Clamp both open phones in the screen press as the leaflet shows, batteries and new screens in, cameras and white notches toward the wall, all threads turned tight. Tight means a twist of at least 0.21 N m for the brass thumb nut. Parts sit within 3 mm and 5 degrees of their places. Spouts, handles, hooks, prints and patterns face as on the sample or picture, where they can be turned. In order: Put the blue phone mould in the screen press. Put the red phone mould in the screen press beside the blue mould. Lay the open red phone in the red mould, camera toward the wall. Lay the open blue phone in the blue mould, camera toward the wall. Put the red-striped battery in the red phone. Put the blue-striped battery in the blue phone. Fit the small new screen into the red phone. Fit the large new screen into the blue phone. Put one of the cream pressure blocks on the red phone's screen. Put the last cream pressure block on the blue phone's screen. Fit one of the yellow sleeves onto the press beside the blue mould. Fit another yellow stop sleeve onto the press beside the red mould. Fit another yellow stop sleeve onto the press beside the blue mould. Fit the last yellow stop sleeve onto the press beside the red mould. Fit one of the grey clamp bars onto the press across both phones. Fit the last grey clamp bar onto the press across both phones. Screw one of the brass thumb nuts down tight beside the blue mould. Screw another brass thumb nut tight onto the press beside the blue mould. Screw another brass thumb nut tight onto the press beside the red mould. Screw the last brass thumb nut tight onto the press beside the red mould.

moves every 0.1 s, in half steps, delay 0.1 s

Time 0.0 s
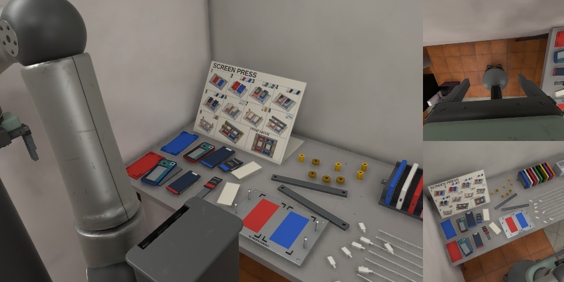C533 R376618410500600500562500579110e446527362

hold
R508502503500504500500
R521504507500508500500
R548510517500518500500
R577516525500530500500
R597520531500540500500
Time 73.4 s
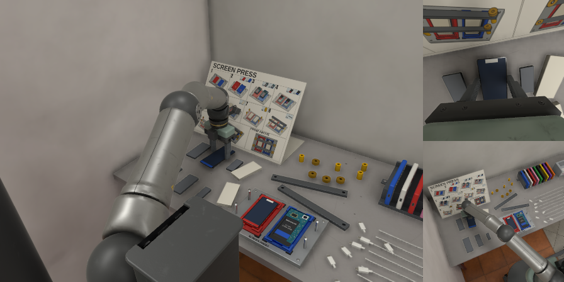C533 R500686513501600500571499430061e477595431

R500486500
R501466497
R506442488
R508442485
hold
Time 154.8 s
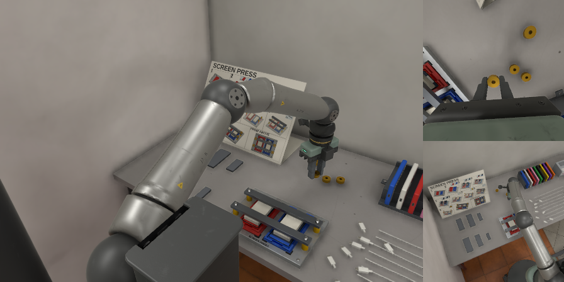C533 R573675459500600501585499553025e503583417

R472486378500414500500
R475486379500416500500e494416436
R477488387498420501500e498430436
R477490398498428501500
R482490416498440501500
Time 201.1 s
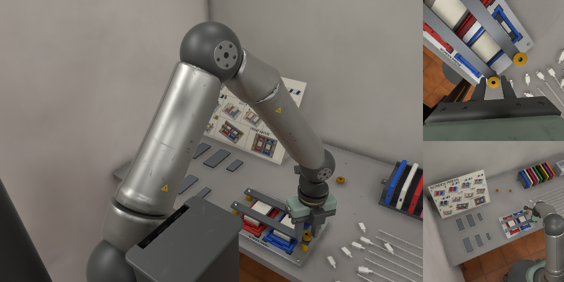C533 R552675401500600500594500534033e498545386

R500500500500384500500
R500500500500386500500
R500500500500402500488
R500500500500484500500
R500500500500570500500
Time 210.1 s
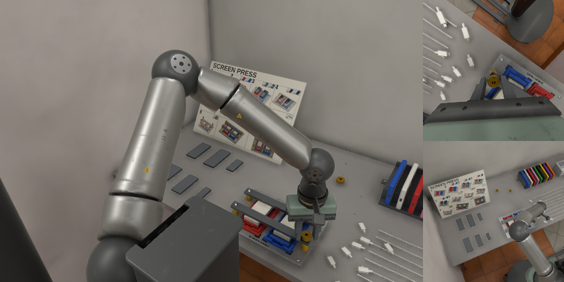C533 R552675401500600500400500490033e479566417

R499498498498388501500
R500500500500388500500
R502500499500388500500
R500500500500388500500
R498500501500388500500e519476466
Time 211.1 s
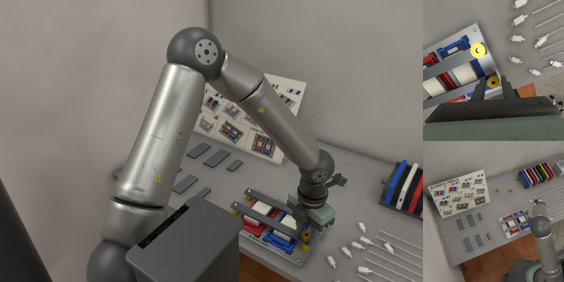C533 R552675401500600500564500423033e491550398

R500500500500390500500
R500500500500390500500
R500500500500388500500
R502500499500388500500e518490469
R500500500500388500500
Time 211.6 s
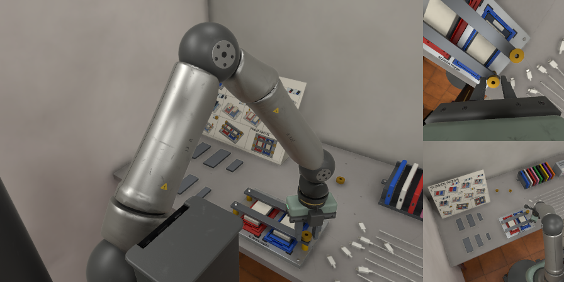C533 R552675401500600500595500530033e498546386

R498500501500388500500
R499500498500390500500
R500500500500390500500
R500500500500388500500
R500500500500388500500
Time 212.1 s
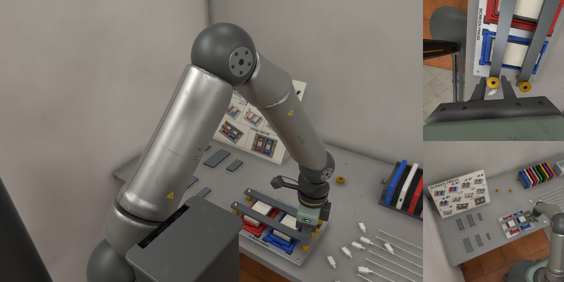C533 R552675401500600500530500596033e503544379

R500500500500388500500e533498449
R500500500500396500488e544502430
R501500497500438500500
R500500500500480500500
hold
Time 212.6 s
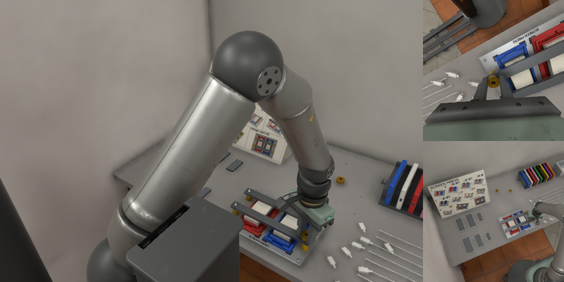C533 R552675401500600500450501586025e511544366

R500500500500502500495
hold
hold
R500500500500546500500e504500494
R500500500500594500500
R500500500500608500500
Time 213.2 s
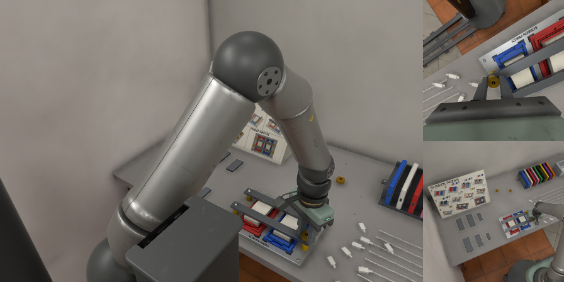C533 R552675401500600500463500593025e511544365

R500500500500610500500
R500500500500610500500
R500500500500608500500
R500500500500608500500
R500500500500610500500
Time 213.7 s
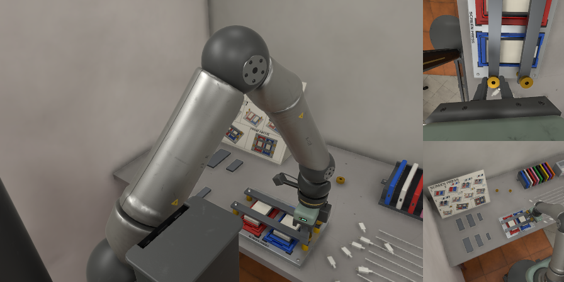C533 R552675401500600500562500579025e506544373

R500500500500610500500
R500500500500610500500
R500500500500608500500
R500500500500608500500
R500500500500610500500
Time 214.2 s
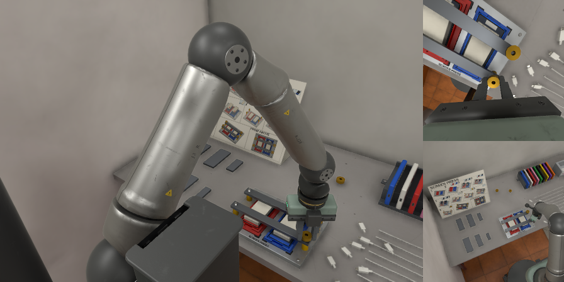C533 R552675401500600500599500485025e501545382

R500500500500610500500
R500500500500608500500
R500500500500608500500
R500500500500608500500
R500500500500610500500
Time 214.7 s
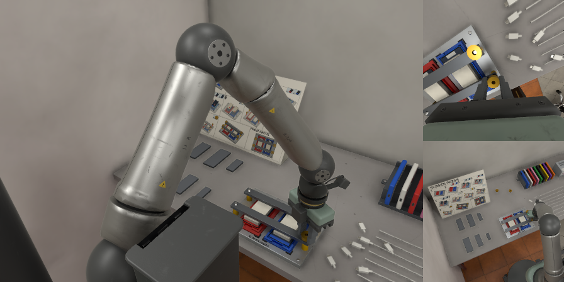C533 R552676401500600500536500407025e495547391

R500500500500610500500
R500500500500610500500
R500500500500608500500
R500500500500608500500
R500500500500612500500
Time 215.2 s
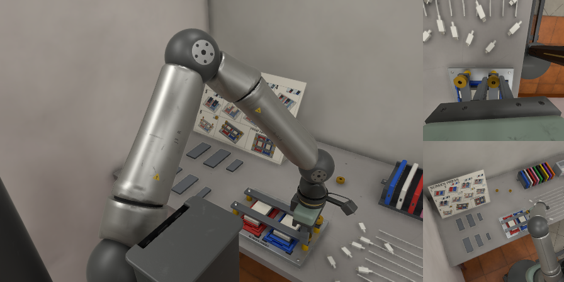C533 R552676401500600500438500422025e489552401

R500500500500614500500
R500500500500612500500
R500502500500604500492
R500502500500564500500
hold
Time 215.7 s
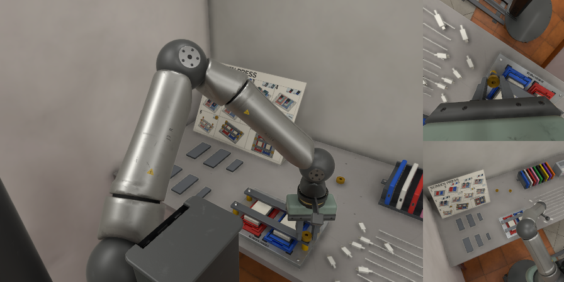C533 R552675401500600500401500514028e483560411

hold
R500502500500502500500
R500502500500502500504
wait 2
R500502500500502500510
R500502500500502500508
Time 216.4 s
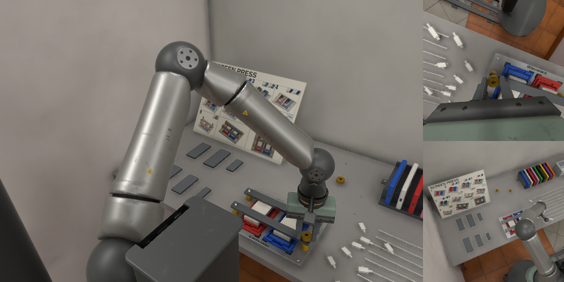C533 R552675401500600500403500523027e482560412

hold
hold
R500492500
R500476500500498500500
R506464508500488500500e485488496
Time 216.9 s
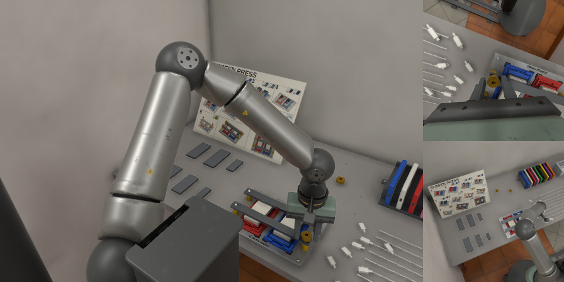C533 R552675401500600500403500524035e482560412

R514460520497474499500
R525472539496456500500
R540492556496434500500
R548510568494418501507
R551514573493412499500
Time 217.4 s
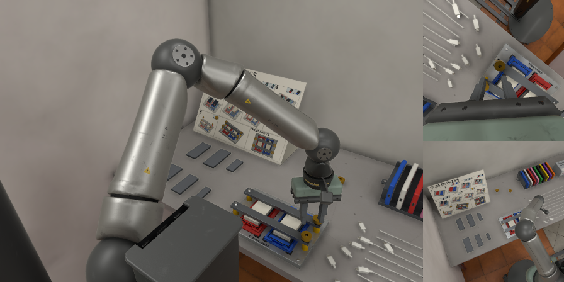C533 R558668409500600497401500489035e482560412

R551514573496412495500
R552514575496412495500
R552514575496412495500
R553514577497412493500
R552512575498414492500
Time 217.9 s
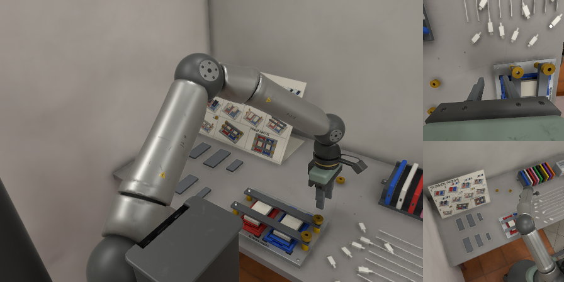C533 R572672430507600494443499418042e492568414

R553512577499412494500
R553514577501412493500
R551514578503412492500
R549512579504412494500
R548512577504414494500
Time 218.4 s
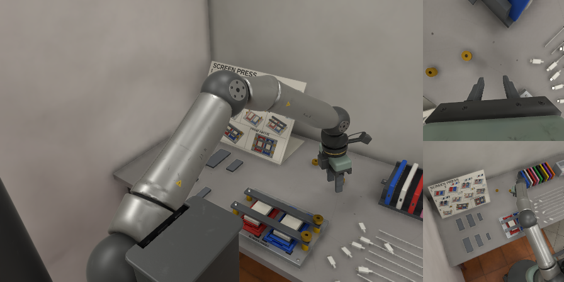C533 R587675452515599504524500403042e505578413

R544514568504424494500
R532516553505440496500
R522520536504460498500
R510524517502482499500
R503520505502494499500
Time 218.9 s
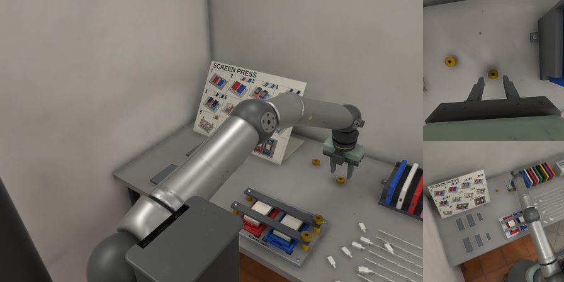C533 R597679468513598515577500436042e519594410

hold
R500502500
hold
hold
hold
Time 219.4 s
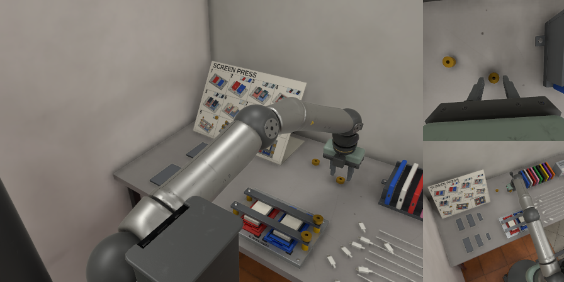C533 R597682469513598517579500439042e520596409

R501510502
R504520503
R503524501
R500520500
R500512500
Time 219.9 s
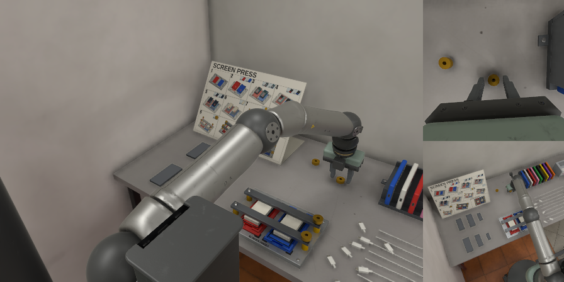C533 R598686469513598516579500438042e520598410

R500504500
hold
R500500500500500500479
hold
hold
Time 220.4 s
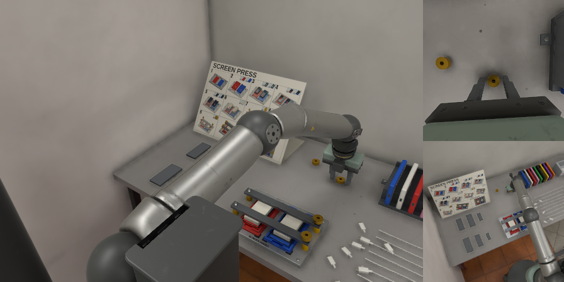C533 R598687469513598517579500438030e520599410

hold
hold
R500500500500500500494
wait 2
R498484501
R496468500500496500500
R483452497500484500500
R468446493500468500500
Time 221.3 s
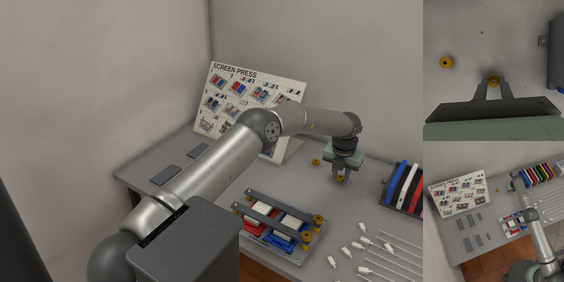C533 R597684469513598517580500439026e520597410

R443458488498444501500e476426487
R423478484498422501500e477426480
R414490482500414500500
R413490480500412500500
R411492481498412501500
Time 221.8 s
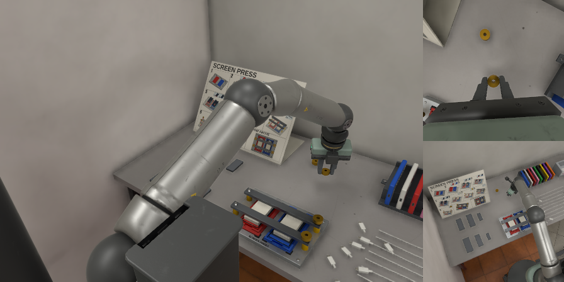C533 R580675465502598521600500493026e515577404

R412492478498412501500
R412492478501412502500
R414492477501410502500
R414492477498410501500
R414492477498412501500
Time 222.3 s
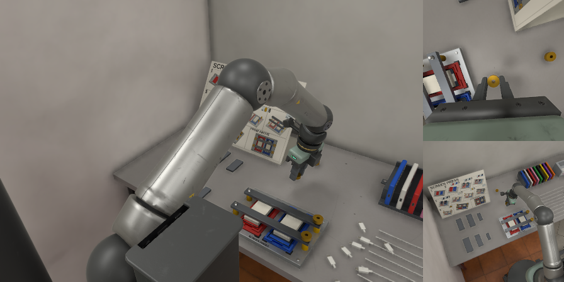C533 R556673459485598515571500571026e512564397

R415492476500412500500
R416492474500412500500
R417490476500414500500
R423492477498418501500
R436494482498430501500
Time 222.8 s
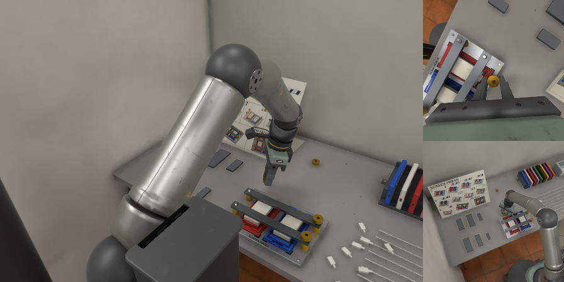C533 R532670453480598499494500600026e507556393

R449496487500446500500
R469504491501468502500
R487514495501486502500
R497512499
R498502501500498500500
